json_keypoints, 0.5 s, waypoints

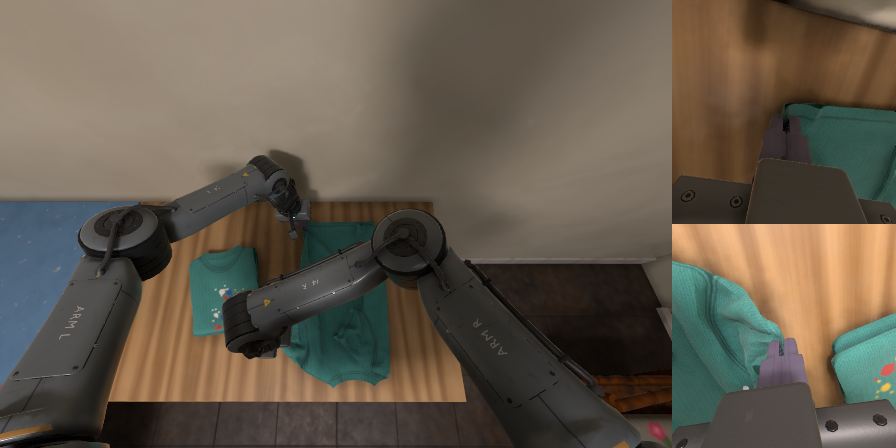R 230 155 77, 0 6 -100, 0 100 6, 3. L 569 106 39, 4 -17 -98, 0 -99 17, 4. Base. Head 0 66. Camera 220 0 816, 41 0 -91, 0 -100 0
{"right": {"points": [230.5, 147.9, 196.4, 230.2, 143.8, 76.0, 230.1, 166.5, 77.3]}, "left": {"points": [564.9, 126.8, 157.2, 569.2, 94.4, 41.2, 569.1, 118.0, 37.0]}, "base": [0.0, 0.0, 0.000], "head": [0.000, 1.150]}

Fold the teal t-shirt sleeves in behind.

{"right": {"points": [229.3, 157.8, 176.6, 229.6, 158.2, 56.2, 229.6, 178.5, 58.0]}, "left": {"points": [564.7, 137.7, 148.9, 568.9, 103.1, 33.7, 568.8, 122.6, 29.5]}, "base": [-0.2, -0.2, 0.000]}
